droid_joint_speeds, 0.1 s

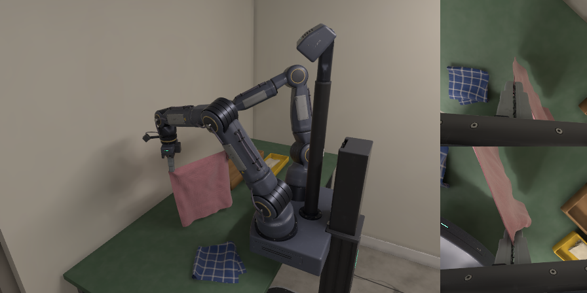R joints -43 19 -12 106 -15 67 -8, 369 -64 316, 0 -1 -100, 72 -69 1, 2. L joints -13 28 -2 80 -19 77 45, 508 188 335, 0 0 -100, 49 -87 0, 1. Torso joints 584. Base. Camera -254 1048 922, 48 -78 -40, -86 -51 -4

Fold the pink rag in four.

[0.00, 0.00, 0.00, 0.00, 0.00, 0.00, 0.00, 1.00, 0.00, 0.00, 0.00, 0.00, 0.00, 0.00, 0.00, 1.00, 0.000, 0.000, 0.000, 0.00]
